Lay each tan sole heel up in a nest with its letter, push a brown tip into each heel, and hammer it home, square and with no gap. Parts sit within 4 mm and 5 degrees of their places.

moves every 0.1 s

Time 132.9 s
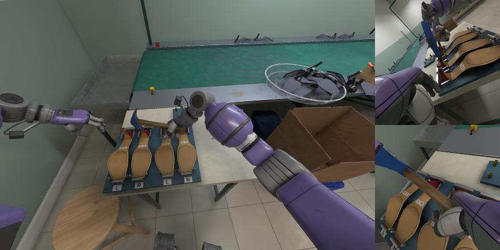C550 R479603316460558429451552570000t535566601i521542564m505540564r490538559e558577276 L398608333509599513407512465056t515489624i523417625m506418625r490460566e376534254 E510550

R508477496503495505500
R484577513492519482500
R490542506495510491500i500502496
R513434489507484516500
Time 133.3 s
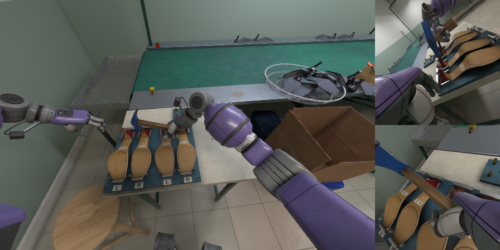C550 R478607317460558429454554571000t535566601i521542564m505540564r490538559e557577276 L398608333508599513407512465056t515489624i523417625m506418625r490460566e376534254 E510550

R515443491507487513500
R491546507497512490500
R484573511492517484500
R504474496502493506500e510494503
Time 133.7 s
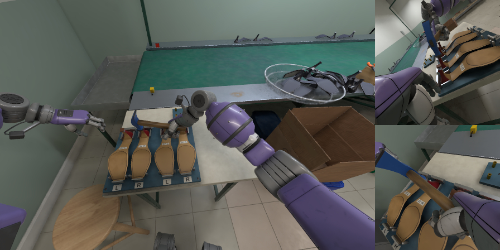C550 R478608317460559430456555571000t534565601i521542564m505540564r490538559e556577275 L398608333508599513407512465056t515489624i523417625m506418625r490460566e375534255 E510550

R518422487509482518500
R502501499501501500500
R483582513491519482500i500501495
R494524503497504495500
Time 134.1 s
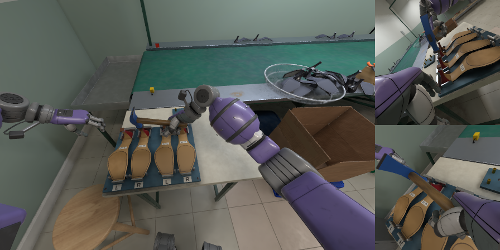C550 R478607317460559430455554571000t535565601i521542564m505540564r490538559e556577276 L398608333508599513407512465056t515489624i523417625m506418625r490460566e375534255 E510550

R516422487509482518500
R511461493505492509500e514492502
R486566511494516485500t499503499i500501495
R487561509493513487500
